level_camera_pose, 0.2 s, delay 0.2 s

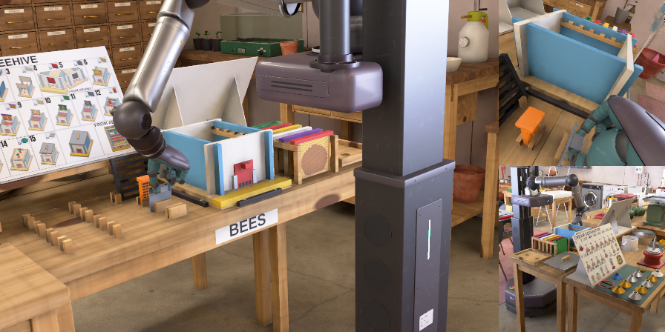R -220 439 1371, -23 94 26, 76 0 65, 8, tips 15 29 124, 15 60 126, 7 44 69, -10 40 61, -21 40 55. Base. Camera 501, -1 28 96, 100 5 0
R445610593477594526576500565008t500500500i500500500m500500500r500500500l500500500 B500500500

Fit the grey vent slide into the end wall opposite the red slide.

R445589597472593522563501577000t501516496i502485495m500500495r500501497l500501497
